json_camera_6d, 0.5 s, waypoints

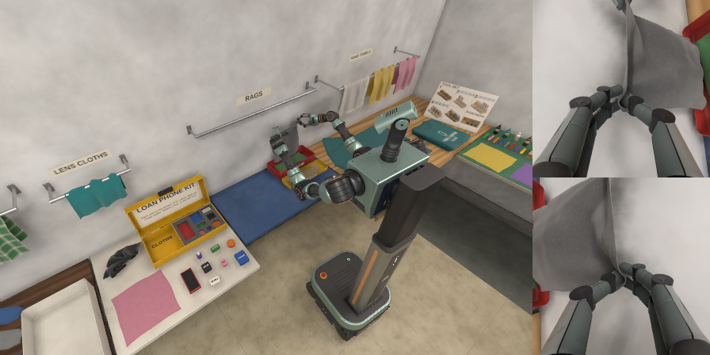R 221 -378 1826, -82 0 57, -27 -88 -38, 0, tips 0 -5 147, 12 6 147, -12 6 148. L 70 -293 1743, 3 -40 91, 27 88 38, 0, tips 0 7 147, 12 -6 148, -12 -3 148. Base. Camera 2072, -3 -73 -69
{"right": {"position": [0.221, -0.378, 1.826], "rotation": [-0.503, 0.468, -0.727, -0.270, -0.884, -0.382], "gripper": 0.000, "thumb": [0.000, -0.005, 0.147], "index": [0.012, 0.006, 0.147], "middle": [-0.012, 0.006, 0.148]}, "left": {"position": [0.070, -0.293, 1.743], "rotation": [0.963, -0.233, -0.136, 0.268, 0.885, 0.381], "gripper": 0.000, "thumb": [0.000, 0.007, 0.147], "index": [0.012, -0.006, 0.148], "middle": [-0.012, -0.003, 0.148]}, "base": [0.000, 0.000, 0.000]}

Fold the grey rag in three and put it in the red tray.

{"right": {"position": [0.214, -0.387, 1.832], "rotation": [-0.503, 0.468, -0.726, -0.269, -0.884, -0.383], "gripper": 0.000, "thumb": [0.000, 0.009, 0.139], "index": [0.012, -0.006, 0.142], "middle": [-0.012, -0.006, 0.142]}, "left": {"position": [0.064, -0.301, 1.749], "rotation": [0.963, -0.233, -0.136, 0.268, 0.885, 0.380], "gripper": 0.000, "thumb": [0.000, -0.007, 0.140], "index": [0.012, 0.006, 0.143], "middle": [-0.012, 0.009, 0.143]}, "base": [0.000, 0.000, 0.000]}
